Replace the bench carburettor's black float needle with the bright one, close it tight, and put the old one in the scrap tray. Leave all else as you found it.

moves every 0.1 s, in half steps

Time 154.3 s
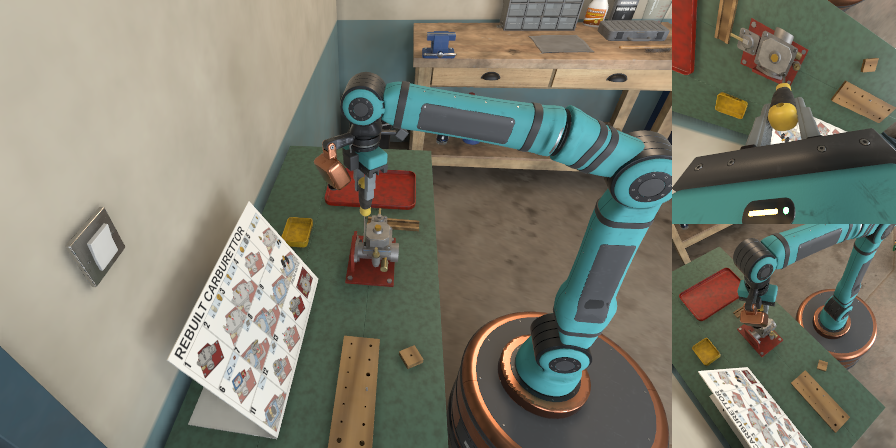C542 R513653445500600500559500419031

R504498498498366500500
R504498498498366500500
R504498498500366500500
R506498499500366500500
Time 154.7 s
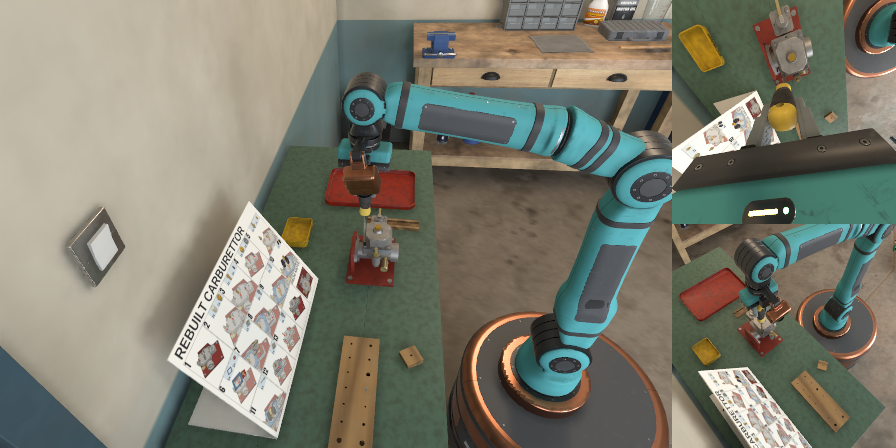C542 R513653445500600500599500487031

R504498500500366500500
R504498502498366500500
R504498502500366500500
R504498502500366500500
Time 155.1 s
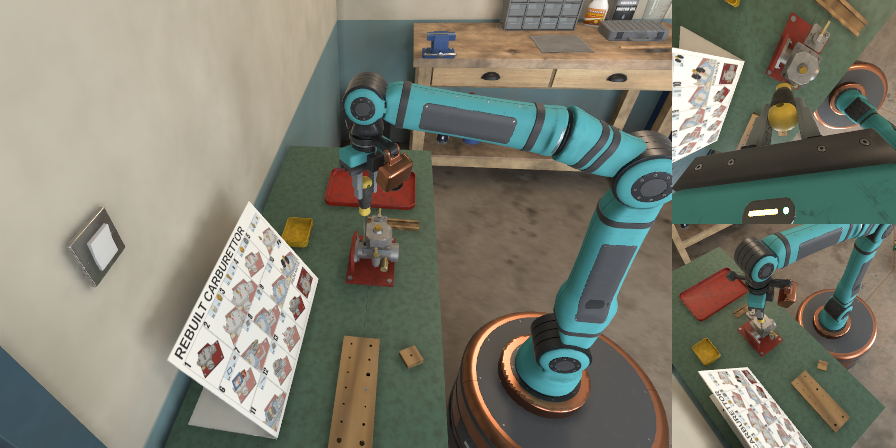C542 R513653445500600500578500563031

R504496500500380500500
R504492500500420500500
R502488500500474500500
R502488498500536500500
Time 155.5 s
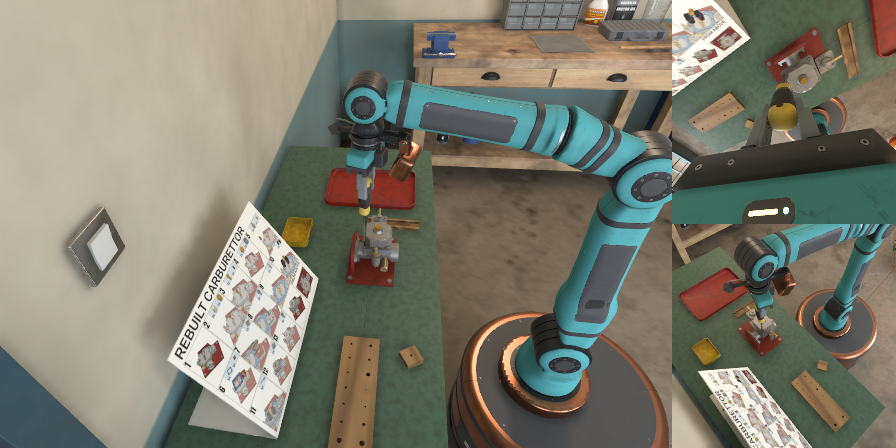C542 R514652445500600500545500589031

R502492498500582500500
R500496498500614500500
R500496500500626500500
R500496500500632500500
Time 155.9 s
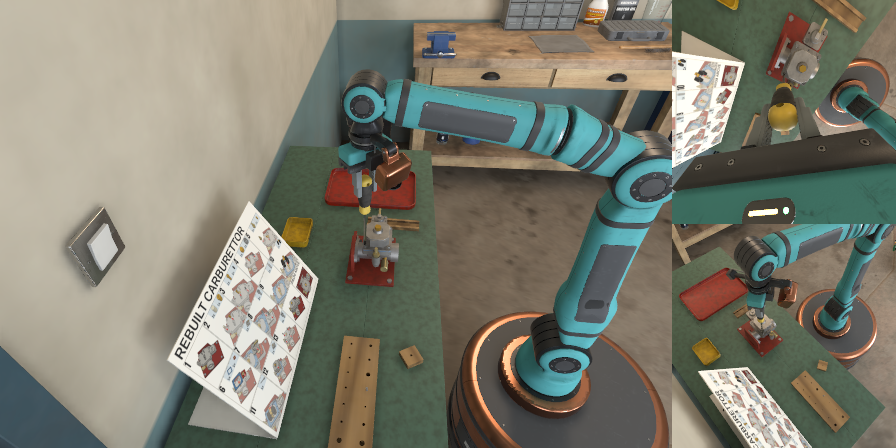C542 R513652445500600500590500543031

R500498500500632500500
R500498500500632502500
R500498500500632502500
R502496500500634502500
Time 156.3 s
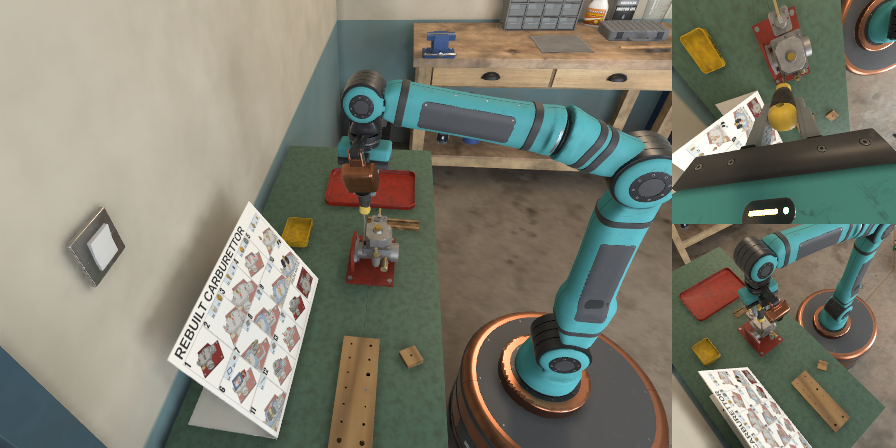C542 R513652445500600500594500465031

R502496500500634500500
R500498502500634500500
R500498502500634500500
R500498504500634502500
